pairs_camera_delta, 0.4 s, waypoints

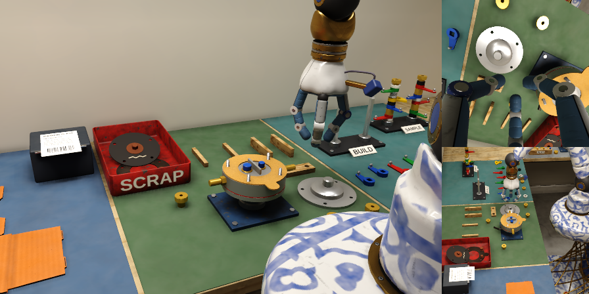R 183 -21 755, -3 91 42, -96 9 -28, 27, tips 0 -25 146, 17 10 146, -17 10 145. Base. Camera 429, 3 -91 -42

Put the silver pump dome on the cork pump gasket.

position x=+40 y=+23 z=+26 rotation rx=+0.1 ry=-5.7 rz=-2.8 grip=+6 thumb thumb_x=+0 thumb_y=+0 thumb_z=+1 index index_x=+4 index_y=+2 index_z=+1 middle middle_x=-4 middle_y=+2 middle_z=+1 | base forward=+0 left=+0 turn_left=+0.0
